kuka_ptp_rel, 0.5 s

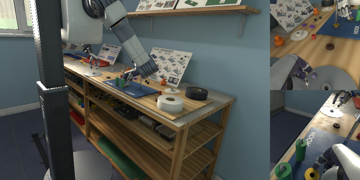R joints 32 19 -57 82 80 -75 -41, 374 11 833, -44 0 -90, -1 100 0, 15, tips 16 26 124, 15 68 124, 7 44 67, -10 40 60, -21 40 54. L joints -2 49 11 69 93 -90 -62, 372 478 868, -31 -31 -90, -71 70 0, 22, tips 15 -21 124, 15 -72 125, 6 -44 74, -10 -40 66, -22 -39 60. Torso joints 811. Base. Camera -333 -915 1208, 62 71 -33, 77 -64 5

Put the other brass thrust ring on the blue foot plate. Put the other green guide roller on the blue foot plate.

R: PTP_REL {A1 0.95, A2 7.02, A3 5.29, A4 13.87, A5 0.74, A6 -1.28, A7 14.59}
R: GRIP(0.3)
R: SET_thumb({thumb_x 0.6, thumb_y -6.3, thumb_z 1.7})
R: SET_index({index_x -1.2, index_y 6.1, index_z 2.1})
R: SET_middle({middle_x 0.0, middle_y 1.0, middle_z -2.9})
R: SET_ring({ring_x 0.2, ring_y 1.9, ring_z -2.0})
R: SET_little({little_x -0.7, little_y 1.0, little_z -2.5})
L: PTP_REL {A1 -0.06, A2 0.00, A3 0.03, A4 0.09, A5 0.00, A6 0.03, A7 0.04}
L: GRIP(22.0)
